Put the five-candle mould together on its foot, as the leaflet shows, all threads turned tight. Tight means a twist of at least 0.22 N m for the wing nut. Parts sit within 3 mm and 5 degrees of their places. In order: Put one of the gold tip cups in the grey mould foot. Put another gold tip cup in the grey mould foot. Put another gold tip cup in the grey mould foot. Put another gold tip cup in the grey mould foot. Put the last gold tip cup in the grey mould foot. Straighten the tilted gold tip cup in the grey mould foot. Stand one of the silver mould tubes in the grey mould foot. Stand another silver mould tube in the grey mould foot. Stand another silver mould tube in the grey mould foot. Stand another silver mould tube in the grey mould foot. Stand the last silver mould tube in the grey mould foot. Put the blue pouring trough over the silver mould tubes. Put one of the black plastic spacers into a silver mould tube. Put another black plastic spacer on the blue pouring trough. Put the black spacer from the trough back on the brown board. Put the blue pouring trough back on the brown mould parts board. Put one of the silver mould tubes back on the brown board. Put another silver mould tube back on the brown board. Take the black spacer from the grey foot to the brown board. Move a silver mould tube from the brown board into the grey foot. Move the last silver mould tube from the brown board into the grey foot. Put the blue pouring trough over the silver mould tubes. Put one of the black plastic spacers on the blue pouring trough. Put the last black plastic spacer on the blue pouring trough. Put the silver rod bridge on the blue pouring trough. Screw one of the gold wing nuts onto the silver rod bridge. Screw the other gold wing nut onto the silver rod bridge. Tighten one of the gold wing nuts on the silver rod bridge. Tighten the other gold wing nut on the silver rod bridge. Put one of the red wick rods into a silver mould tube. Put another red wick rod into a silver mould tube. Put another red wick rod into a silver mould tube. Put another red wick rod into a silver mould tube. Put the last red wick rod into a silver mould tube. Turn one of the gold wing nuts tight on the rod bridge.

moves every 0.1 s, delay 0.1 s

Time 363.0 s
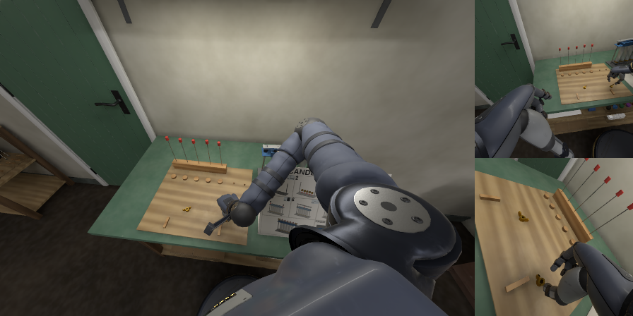C547 R488658324500600501451500587014t515527624i515567626m506544574r490540566l478539560e555574350 L379587260550587504508500400072t515512623i516395624m506457574r490460566l478461560e384583169 E465547

R501515500
hold
R500501500
hold
Rt500503500i500496500
R500501501t500504500i500495500
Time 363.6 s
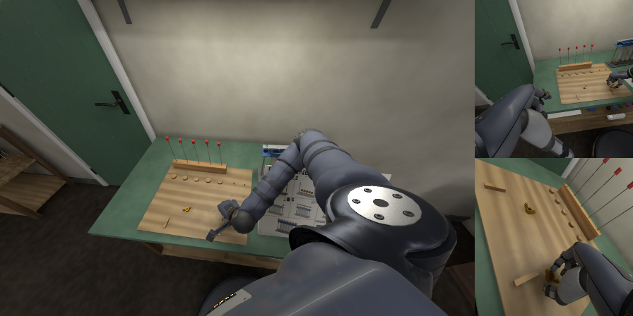C547 R488665323500600501450499587013t515527624i515566626m506544574r490540566l478539560e556580348 L379588260550587504508500400072t515512623i516395624m506457574r490460566l478461560e384583169 E465547

Ri500494500
R501502501t500504500i501493499
Ri501493499
Rt500503500i501493499
Rt500499500i500499500
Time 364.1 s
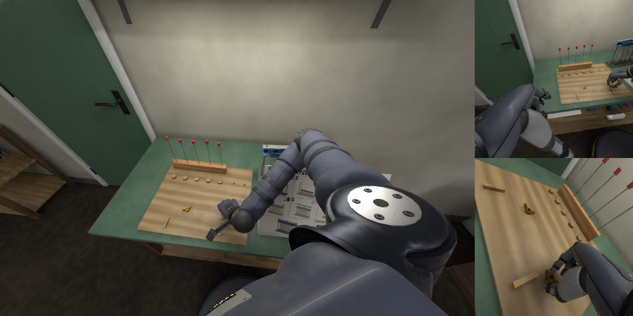C547 R488665324500600501450499587005t516532624i516560626m506544574r490540566l478539560e556580348 L379588260550587504508500400072t515512623i516395624m506457574r490460566l478461560e384583169 E465547

Rt500504499i501494498m500500499r500500499l501500499
Rt501510497i502489496m500500497r500500497l501500497
Rt501514496i502486495
R501499499m500500497r500500497l501500497
R501489500m500500497r500500497l501500497
R500475502500499500500t501513496m500500497
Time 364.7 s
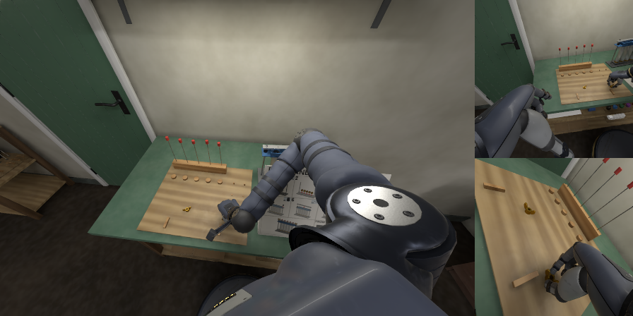C547 R488665323500600501450500587003t516533624i516558625m506544572r490540563l479539557e556580348 L379588260550587504508500400072t515512623i516395624m506457574r490460566l478461560e384583169 E465547

R498461506500497500500m500500497r500500497l500500498e511476506
R496453511500495500500m500500497r500500497l500500498e514467507
R497451519500495500500e520461505
R500452524500495500500m500500497r500501498l500501498e527460501
R504455528499494500500e534461495
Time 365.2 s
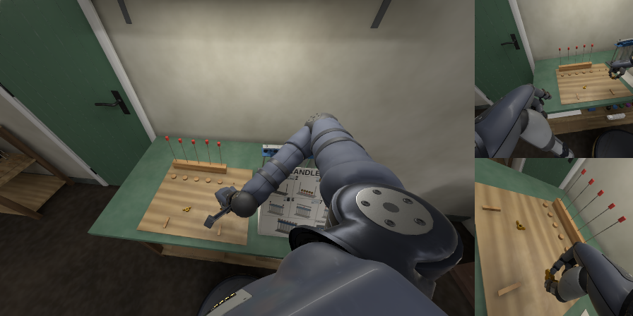C547 R487645328500600501445499584003t516533624i516558625m506544567r491540559l479539553e563567350 L379588260550587504508500400072t515512623i516395624m506457574r490460566l478461560e384583169 E465547

R510457531500494500500
R517460534500495500500m500500497r499501499l500501499
R522464534500495500500
R528468533500495500500
R533471532500494500500r500501499l500501499
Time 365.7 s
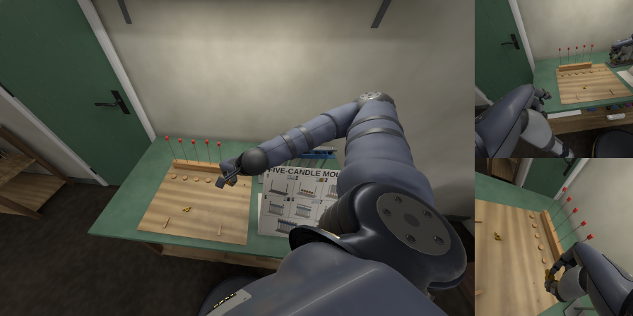C547 R494623345500600500437500578003t516533624i516558625m507545563r490541557l478541552e586550342 L379588260550587504508500400072t515512623i516395624m506457574r490460566l478461560e384583169 E465547

R537475531500494500500
R540478529500495500500
R543481527500495500500r500502499
R545483525500494499500
R548486523501494499500
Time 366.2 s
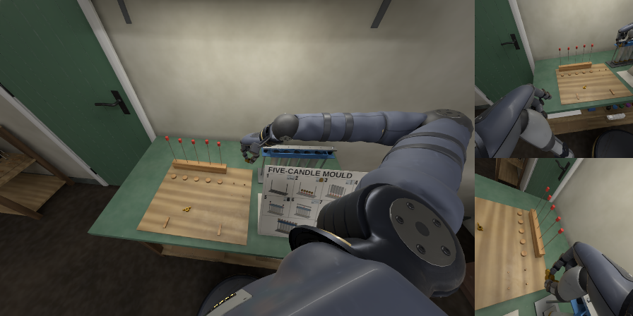C547 R514610360499600500430500571003t516533624i516558625m507545563r490542556l478542551e609552321 L379588260550587504508500400072t515512623i516395624m506457574r490460566l478461560e384583169 E465547

R549487521501494499500e520514465
R550489519500494500500e515515469
R550490517500494500500e511512474
R551492516500495499500e509511477
R552492514500495499500e506510481
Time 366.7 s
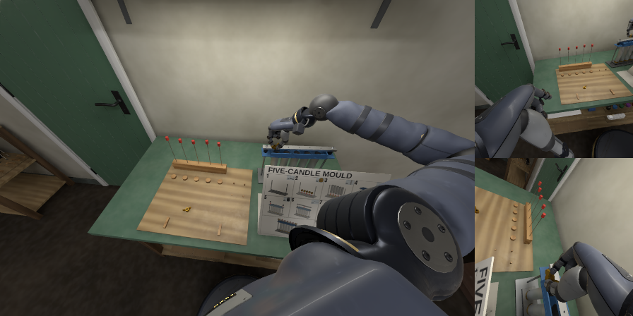C547 R540603371499600500423499563003t516533624i516558625m507545563r490543556l478542551e619559303 L379588260550587504508500400072t515512623i516395624m506457574r490460566l478461560e384583169 E465547

R552493513500494499500e505507484
R553495511500494499500e503507488
R554496509500494499500e502508490
R554496508500495499500
R554499507500495499500
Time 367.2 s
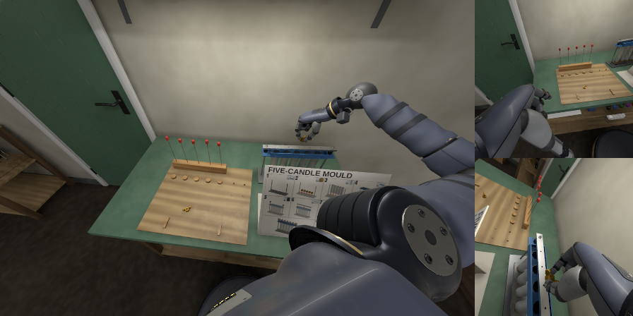C547 R568600377500600500417500555003t516533624i516558625m507545563r490543556l478542551e621564295 L379588260550587504508500400072t515512623i516395624m506457574r490460566l478461560e384583169 E465547

R553500505500495499500
R552504503500495500500
R548507502e499504502
R537511500500498499500
R524514499
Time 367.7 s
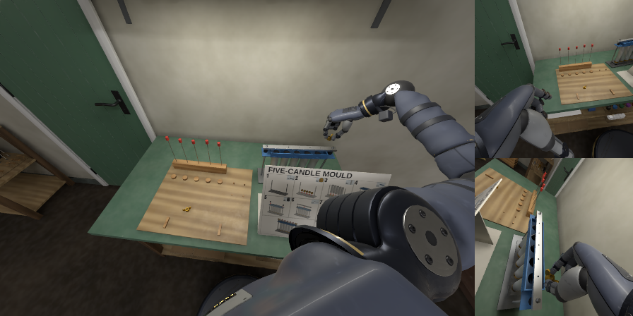C547 R596601379499600500412499548003t516533624i516558625m507545563r490543556l478542551e621565293 L379588260550587504508500400072t515512623i516395624m506457574r490460566l478461560e384583169 E465547

R513518499499500499500
R505519500
R501512500
R500504500
hold
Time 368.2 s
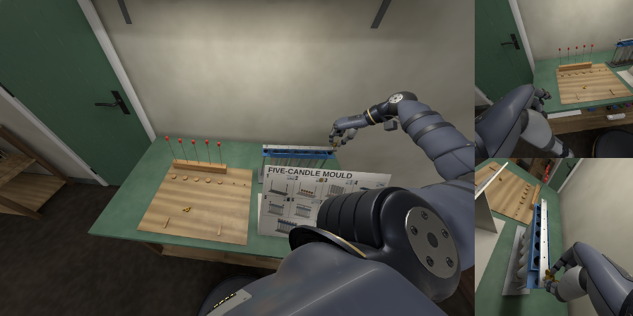C547 R603609379500600500412500548003t516533624i516558625m507545563r490543556l478542551e621566293 L379588260550587504508500400072t515512623i516395624m506457574r490460566l478461560e384583169 E465547

hold
R498500499
hold
R498500499
R499501499
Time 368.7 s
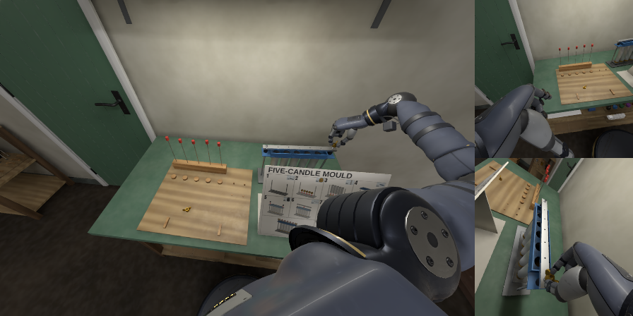C547 R603609379500600500412500548003t516533624i516558625m507545563r490543556l478542551e621566293 L379588260550587504508500400072t515512623i516395624m506457574r490460566l478461560e384583169 E465547

R499502499
R500503500
R500504500
R500504500
hold
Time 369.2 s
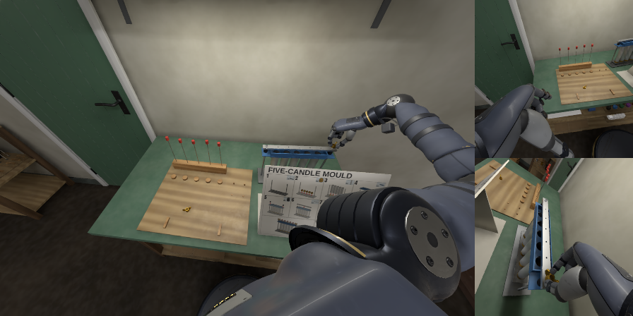C547 R603611379500600500412500548003t516533624i516558625m507545563r490543556l478542551e621566292 L379588260550587504508500400072t515512623i516395624m506457574r490460566l478461560e384583169 E465547

R500501500
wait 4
R499499500
hold
hold
R500498499t501507498i501494498
R501497498500501500500t500501500i500501500
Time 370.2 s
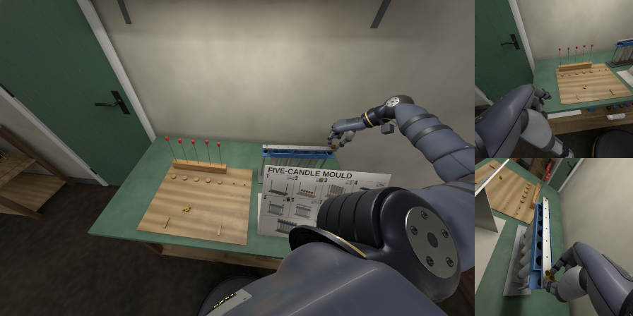C547 R603611379500600500412500548003t515533624i516558625m507545563r490543556l478542551e621566292 L379588260550587504508500400072t515512623i516395624m506457574r490460566l478461560e384583169 E465547

R503497498t500498500i500501500
R503497498501501500500t500497500i500502500
R504497498t500495500i500502500
R505498499500501500500t500492500i500508499m500500502r500499502l500499501
R508499504t500492500i500510499m500497504r500496504l501498505
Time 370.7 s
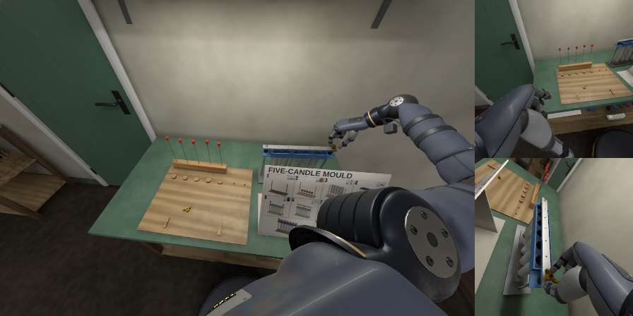C547 R604610378500600501413500549010t515529624i516563626m507545563r490543556l478542551e622567291 L379588260550587504508500400072t515512623i516395624m506457574r490460566l478461560e384583169 E465547

R511500508i499510499m500499507r500499505l500499504
R513501506i499505500m500500506r500499503l501498504
R514500501i500500501m500500506r500501504l500499504
R514500494m500500505r500500504l501499504
R512500489l500501503
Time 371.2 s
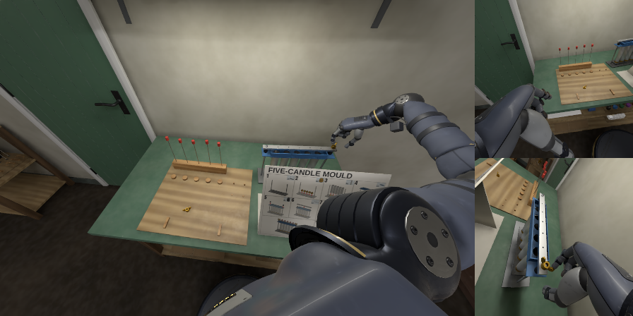C547 R610610380500600500413500549020t515522624i515573625m507543571r490541562l478539557e621566293 L379588260550587504508500400072t515512623i516395624m506457574r490460566l478461560e384583169 E465547

R507500485r500500502l500500502
R501500483i500495499l500500501
R495501483i501494499r500499501
R489501485i502494499r500499501
R485500491e500507492
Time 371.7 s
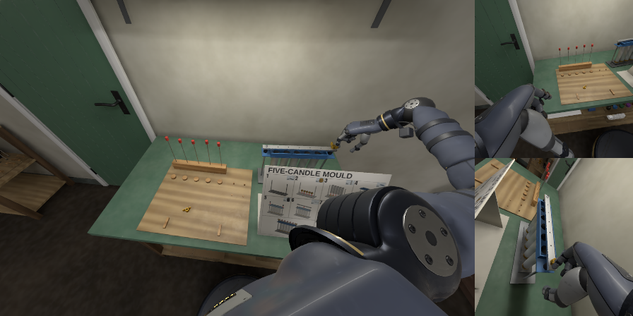C547 R611610372500600501413500550021t515522624i514572625m507543574r490541565l478539560e622567287 L379588260550587504508500400072t515512623i516395624m506457574r490460566l478461560e384583169 E465547

R483500497e500504497
R484500505e499501504
R487500511i500503501
R491500515i500505501
R497501516i499506501
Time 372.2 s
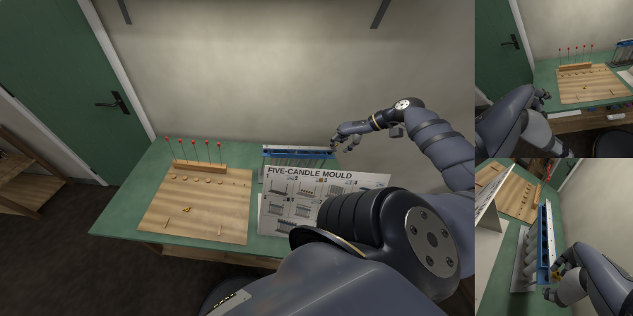C547 R604610374500600500413500549018t515522624i516566625m507543574r490540566l478539560e622569287 L379588260550587504508500400072t515512623i516395624m506457574r490460566l478461560e384583169 E465547

R504500516i499506501
R509500514i499505501
R514501509i498505501
R517501503
R516501496i499500500
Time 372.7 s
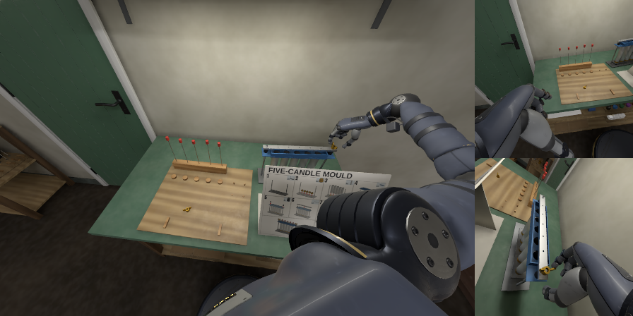C547 R608610380500600500413500549022t515522624i515575626m507543574r490540566l478539560e621566293 L380588260550587504508500400072t515512623i516395624m506457574r490460566l478461560e385583169 E465547

R514500491i500497499
R510500486i500495499
R504501483i500493499
R497500483i501492499
R491500485i502492499
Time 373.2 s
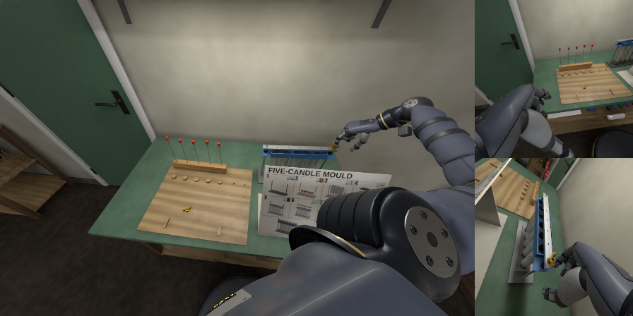C547 R613610375500600501413500550023t515522624i513576626m507543574r490540566l478539560e622567289 L379588260550587504508500400072t515512623i516395624m506457574r490460566l478461560e384583169 E465547

R485500488i501494499
R483500493i501495500
R483500501
R485501509i501502501
R489501514i500504501
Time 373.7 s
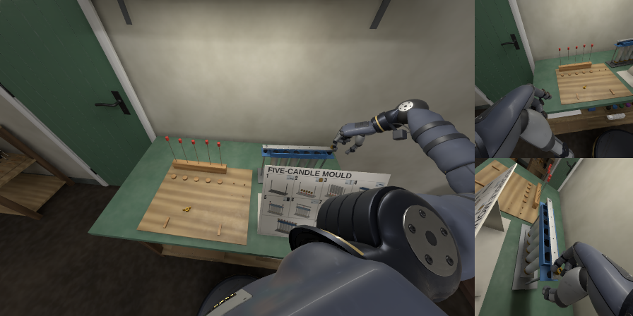C547 R606610372500600500413500550017t515522624i515565625m507543574r490540566l478539560e623568285 L379588260550587504508500400072t515512623i516395624m506457574r490460566l478461560e384583170 E465547

R494501516i500506501
R502500516i499507501e497499515
R507500513i499507501e497500514
R506500508i499507500
Ri499504500
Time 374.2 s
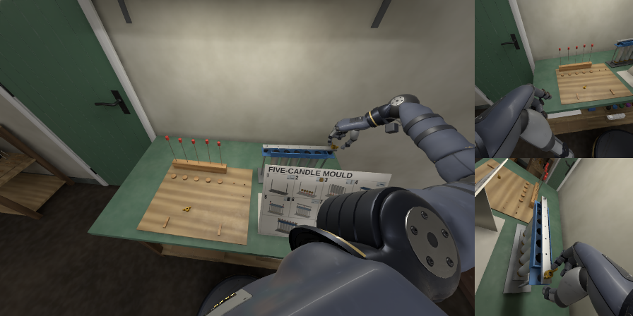C547 R606610379500600500413500549020t515522624i516572626m507543574r490540566l478539560e622567292 L380587260550587504508500400072t515512623i516395624m506457574r490460566l478461560e384583170 E465547

R502500501
Ri499500500
Ri499499500
R502500501i499498500
R508501503
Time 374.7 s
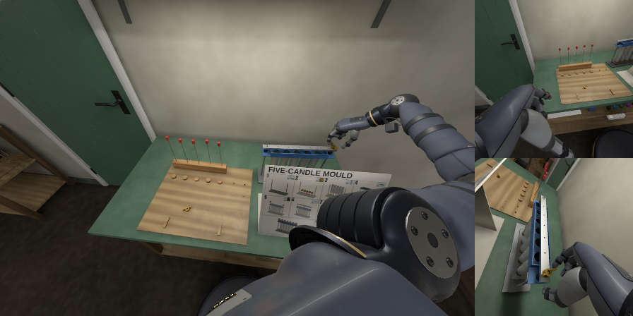C547 R606610379500600500413500549022t515522624i515575626m507543574r490540566l478539560e621566293 L379587260550587504508500400072t515512623i516395624m506457574r490460566l478461560e384583170 E465547

R514501503i499497500
R516501499
R515501494i500495499
R511501488
R506500484i501493499
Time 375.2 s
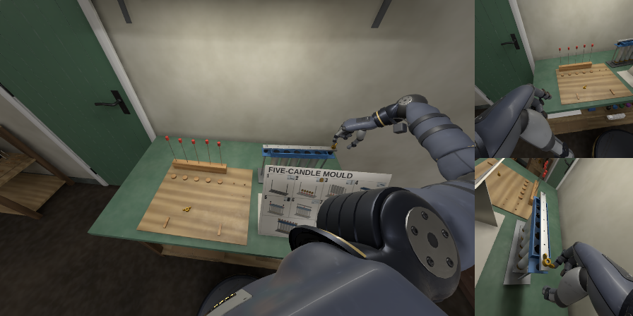C547 R612610378500600500413500549022t515522624i514575626m507543574r490540566l478539560e621566293 L379587260550587504508500400072t515512623i516395624m506457574r490460566l478461560e384583169 E465547

R499500483
R494500484i501493499
R488500487
R484500492
R483500500i501500500
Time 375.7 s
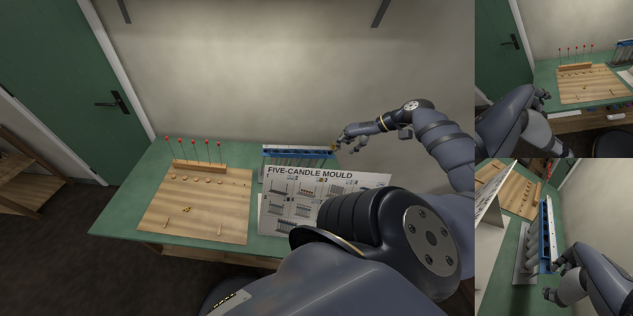C547 R610611371500600500413500550018t515522624i515567624m507543574r490540566l478539560e622568285 L379587260550587504508500400072t515512623i516395624m506457574r490460566l478461560e384583169 E465547

R484500506i501502501
R487501512i500504501
R492501515i500506501
R499501516i499507501
R505500516i499508501
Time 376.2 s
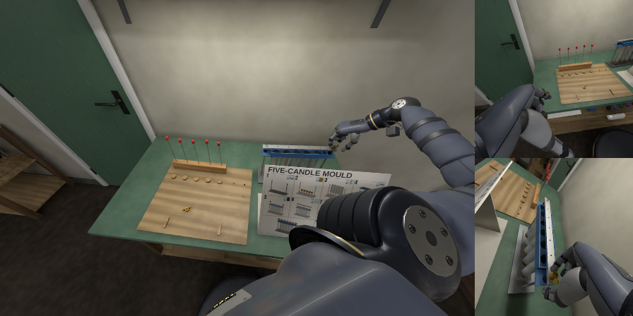C547 R604611376500600500413500549018t515522624i516567625m507543574r490540566l478539560e622567289 L379587260550587504508500400072t515512623i516395624m506457574r490460566l478461560e384583170 E465547

R511500512
R515501508i499505501
R517501501e499502504
R517501495i499499500e500504498
R513501489i499497500e501506490
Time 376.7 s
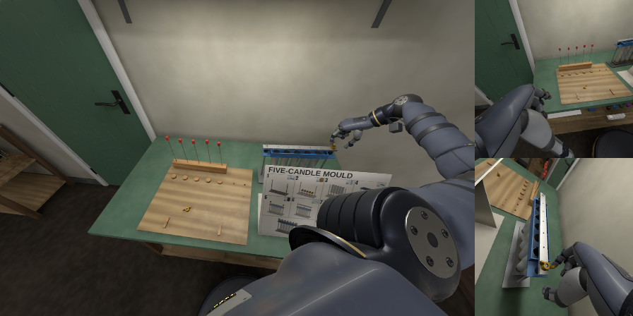C547 R610611380500600500413500549023t515522624i515577626m507543574r490540566l478539560e621566294 L380587260550587504508500400072t515512623i516395624m506457574r490460566l478461560e384583169 E465547

R508501486i499494499e502505487
R502501484i500493499e503504484
R497501483i501491499
R490501485i502491499
R484500489
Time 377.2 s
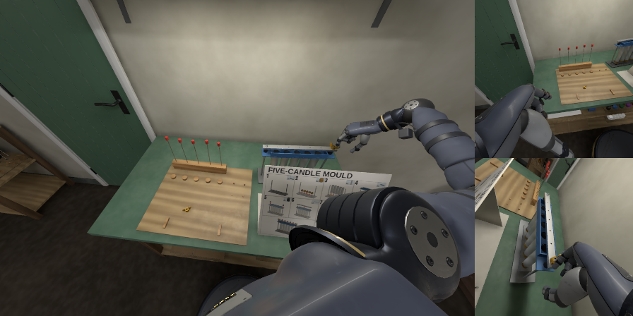C547 R612611373500600501413500550021t515522624i514573625m507543574r490540566l478539560e622568287 L379587260550587504508500400072t515512623i516395624m506457574r490460566l478461560e384583169 E465547

R482500495
R483500503
R486501510i500503501
R490501515i500505501
R497501516i500506501
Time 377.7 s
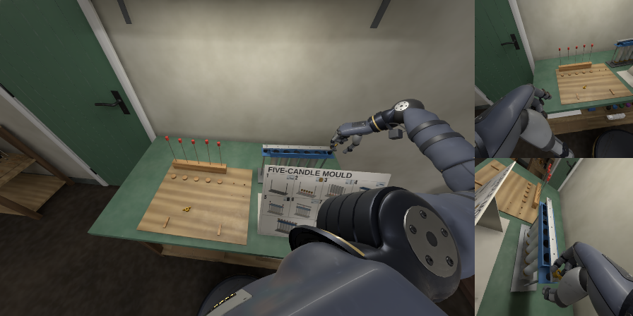C547 R605611374500600500413500549017t515522624i516565624m507543574r490540566l478539560e622568286 L379587260550587504508500400072t515512623i516395624m506457574r490460566l478461560e384583170 E465547

R503501516i499507501
R509500513i499506501
R513500510i498506501
R510501505
hold
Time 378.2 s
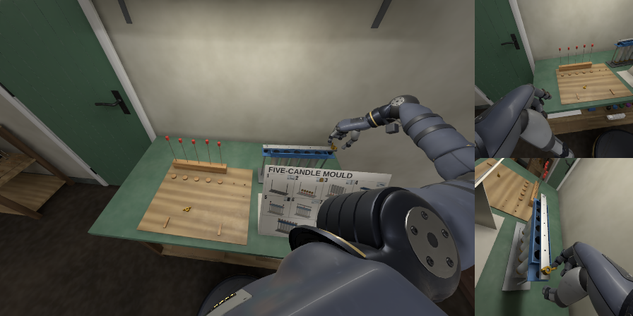C547 R608611380500600500413500549022t515522624i515575626m507543574r490540566l478539560e621566293 L380588260550587504508500400072t515512623i516395624m506457574r490460566l478461560e384583169 E465547

Ri499497499
hold
R501499500t500504500
R501492500i501498499
R499485499500501500500
R490483497500502500500t500501500i501495500
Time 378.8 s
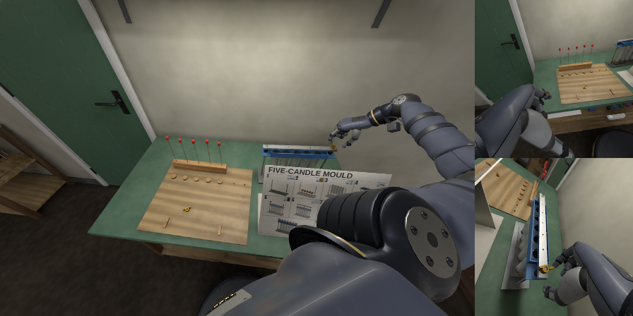C547 R608609380500600500413500550019t515525624i514576625m507543574r490540566l478539560e621566294 L379588260550587504508500400072t515512623i516395624m506457574r490460566l478461560e384583169 E465547

R478486494500503500500t501510498i502486498m500500498r500500498l501501498
R464492492500504500500t502521493i503476494m500500497r500500497l501500497e502505490
R453496491500505500500t500499500i500499500m500500501r500500501l500500501e501507490
R448500491500505501500t499497501i499503501m500500502r500500502l500500501
R447502490500505501500t499487504i498509504l500500502
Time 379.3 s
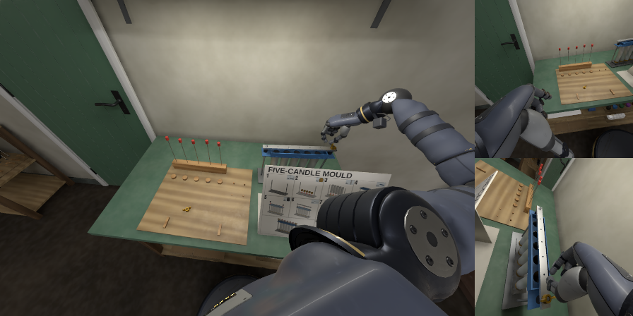C547 R591605377501600500417500556001t516536622i517561623m507543573r490540565l479539559e622567289 L379588260550587504508500400072t515512623i516395624m506457574r490460566l478461560e384583169 E465547

R447504489500505501500t499494502
R447505489500505500500
R447506490500506500500e499498507
R447507490500506501500
R448507490500505501500
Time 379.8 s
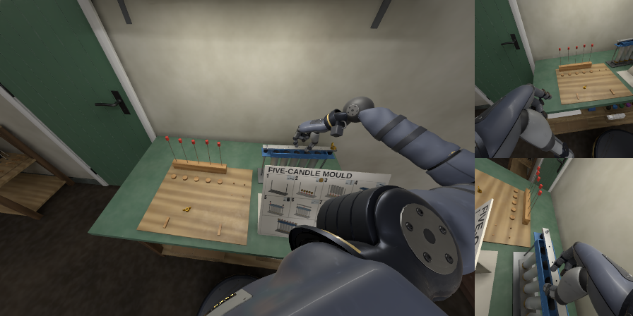C547 R563607372501600500423501564013t515527625i515567626m507543574r490540566l479539560e622565290 L379588260550587504508500400072t515512623i516395624m506457574r490460566l478461560e384583169 E465547

R448508489500505501500
R448509489500506501500
R448510489500506501500e489490532
R448511489500506500500e486489537
R449511489500506500500e480486542
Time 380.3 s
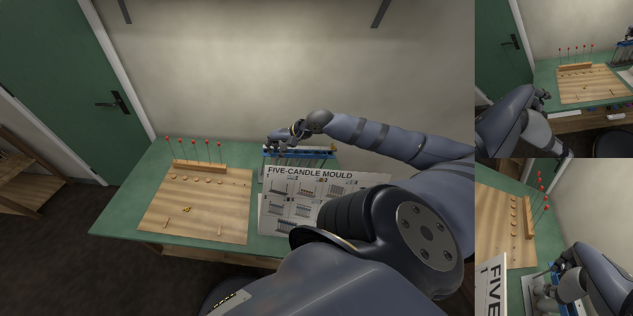C547 R535612366500600500430500571013t515527625i515567626m507543574r490540566l479539560e619559303 L379588260550587504508500400072t515512623i516395624m506457574r490460566l478461560e384583169 E465547

R449511488500505501500
R449512488500505501500
R449513487500506501500
R450514487500506500500
R450515486500506500500
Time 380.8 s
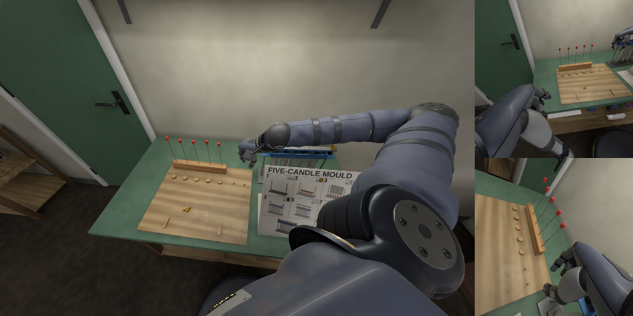C547 R507619360500600500437500578013t515527625i515567626m507543574r490540566l479539560e603550328 L379588260549587504508500400072t515512623i516395624m506457574r490460566l478461560e384583169 E465547

R450516486500506501500
R451517485500506501500e436500535
R453518485500506500500e435504529
R453518484500506500500e434510522
R453519483500506501500e435514516
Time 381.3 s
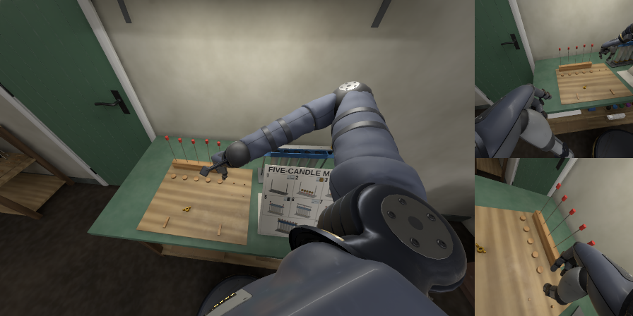C547 R481628353501600500446500584013t515527625i515567626m507543574r490540566l479539560e571548349 L379587260550587504508500400072t515512623i516395624m506457574r490460566l478461560e384583169 E465547

R455522482500505500500e438517510 Le501500500
R456524482500505500500e439518504
R458527481500506500500
R460529480500506501500
R464532479500505501500
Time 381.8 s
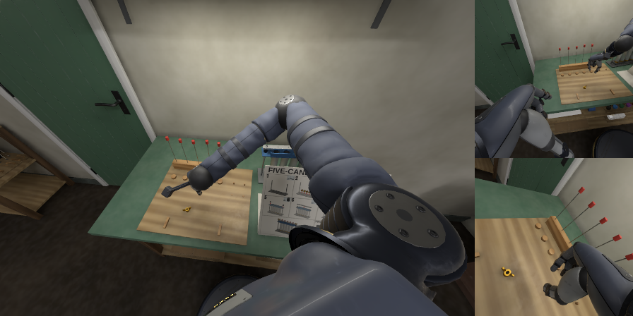C547 R457641343501600500455501589013t515527625i515567626m507543574r490540566l479539560e538557354 L379588260550587504508500400072t515512623i516395624m506457574r490460566l478461560e384583169 E465547

R469535480501505500500e456529486
R477536484e466526486
R485536488e477524487
R493533494500500501500e488521490
R499526498
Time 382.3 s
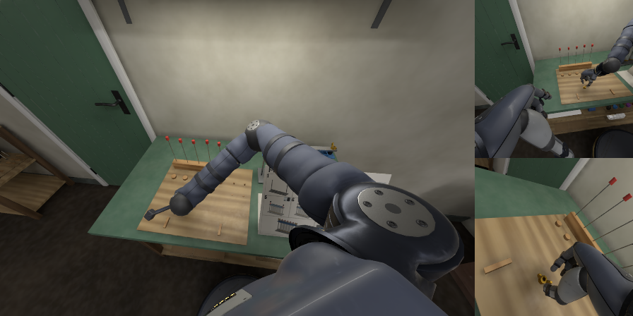C547 R444660335501600500460500592013t515527625i515567626m507543574r490540566l479539560e517572347 L380588260550587504508500400072t515512623i516395624m506457574r490460566l478461560e385583170 E465547

R501515500
hold
Ri500501500
hold
hold
hold
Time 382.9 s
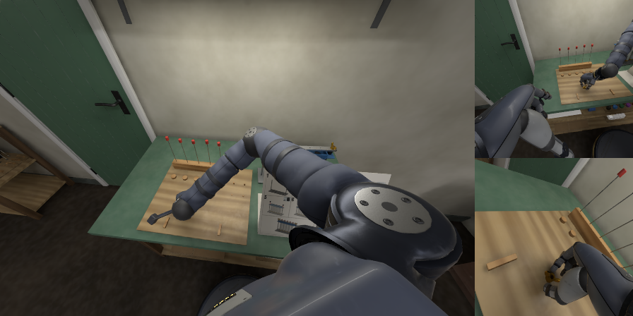C547 R444665335500600500460500592013t514527624i515566626m507543574r490540566l479539560e516577345 L379588260550587504508500400072t515512623i516395624m506457574r490460566l478461560e384583170 E465547

Rt501500500
hold
Ri499501500
hold
hold
hold
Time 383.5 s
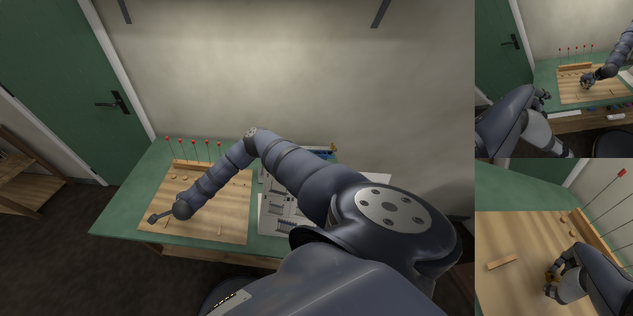C547 R444665335500600500460500592013t515527624i515566625m507543574r490540566l479539560e516577345 L379588260550587504508500400072t515512623i516395624m506457574r490460566l478461560e384583170 E465547

Ri500502500
hold
hold
Rt502500500
hold
hold
